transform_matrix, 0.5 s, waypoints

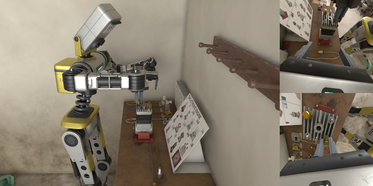R 315 101 224, 0 0 -100, -81 -59 0, 16. L 353 281 250, -1 -77 -64, -100 1 0, 90. Base. Camera 522 -1214 830, -14 91 -38, 99 15 1
right matrix: 0.590 -0.807 -0.005 0.315 -0.807 -0.590 0.004 0.101 -0.006 0.002 -1.000 0.224; gripper: 0.016
left matrix: 0.000 -1.000 -0.007 0.353 -0.639 0.005 -0.769 0.281 0.769 0.005 -0.639 0.250; gripper: 0.090
base: 0.000 0.000 0.000

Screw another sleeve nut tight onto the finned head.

right matrix: 0.583 -0.813 -0.005 0.315 -0.813 -0.583 0.004 0.101 -0.006 0.002 -1.000 0.224; gripper: 0.031
left matrix: 0.000 -1.000 -0.007 0.353 -0.640 0.005 -0.769 0.281 0.769 0.005 -0.640 0.250
